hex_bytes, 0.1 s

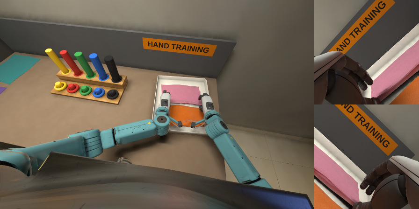R 247 572 378, 5 82 57, 7 -57 82, 26, tips 15 26 124, 21 67 125, 4 67 126. L 52 572 396, 6 82 57, -7 58 -81, 26, tips 15 -26 124, 21 -67 125, 4 -68 125. Base. Head 9 57. Camera 1412, 0 84 54, 100 0 0

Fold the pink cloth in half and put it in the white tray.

7FF7E87CA800800800B9F8008008008008008008008008008028187C9800800800B93800800800800800800800800800800800800800800
